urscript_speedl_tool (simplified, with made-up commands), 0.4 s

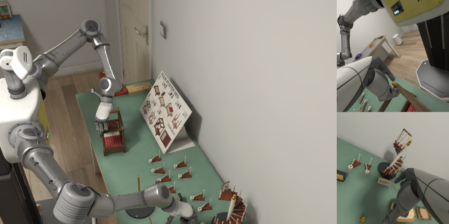R 94 1263 820, -1 100 0, 100 1 2, 74, tips 9 -10 133, 17 112 134, 6 47 81, -11 43 72. L -306 1187 1299, 0 100 -2, 18 2 98, 11, tips 15 -31 134, 17 -70 135, 7 -47 80, -11 -43 71. Base. Camera 1376, 2 63 77, 100 -3 0

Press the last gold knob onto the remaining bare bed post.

right: speedl(in_tool([-0.028, 0.028, -0.007, 0.00, 0.00, 0.00]), a=5)
right: rq_move(108)
right: set_thumb([0.005, 0.023, 0.000])
right: set_index([0.000, -0.034, 0.003])
right: set_middle([0.000, 0.000, 0.000])
right: set_ring([0.000, 0.000, 0.000])
left: speedl(in_tool([0.001, 0.002, -0.051, 0.00, 0.00, 0.00]), a=5)
left: rq_move(227)
left: set_thumb([0.000, 0.000, 0.000])
left: set_index([0.000, 0.000, 0.000])
left: set_middle([0.000, 0.000, 0.000])
left: set_ring([0.000, 0.000, 0.000])
set_base([0.000, 0.000, 0.000])
